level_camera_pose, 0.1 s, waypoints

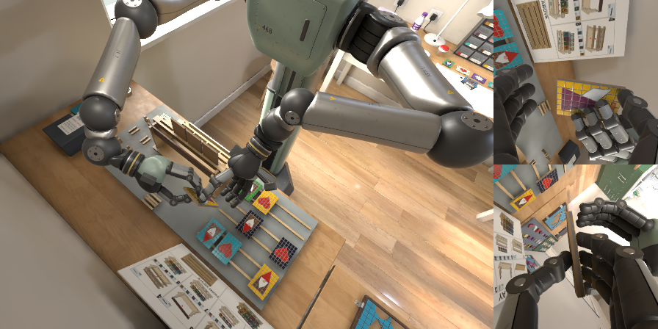R -68 579 244, 88 40 -25, 45 -59 66, 1, tips 0 -11 144, 23 8 146, 0 8 146, -23 7 147. L -10 578 235, -56 64 -53, -55 -76 -34, 96, tips 0 59 145, 23 -55 147, 0 -55 147, -23 -55 147. Base. Camera 1742, 9 86 50, 99 -11 0
R483645311588540475545441566001t500500500i500500500m500500500r500500500 L497645309444564447445424466096t500500500i500500500m500500500r500500500 B500500500

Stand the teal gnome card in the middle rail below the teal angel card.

R472645316586544473549447570000t500526484i500486493m500487494r500484492 L497653309452573451441432457096t500499500i500499500m500499500r500499500
